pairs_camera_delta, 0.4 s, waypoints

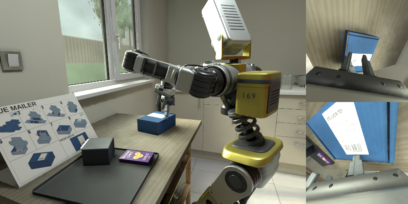R 86 79 1163, -9 95 -30, 60 30 74, 0. L 44 22 1085, -25 89 38, -77 -42 47, 30. Base. Camera 403, -3 -98 -20

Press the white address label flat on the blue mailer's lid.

R: position x=-1 y=-16 z=-2 rotation rx=-0.2 ry=-0.2 rz=-0.1 grip=+15 | L: position x=-1 y=+0 z=+0 rotation rx=+0.0 ry=-0.5 rz=-0.1 | base forward=+0 left=+0 turn_left=+0.0
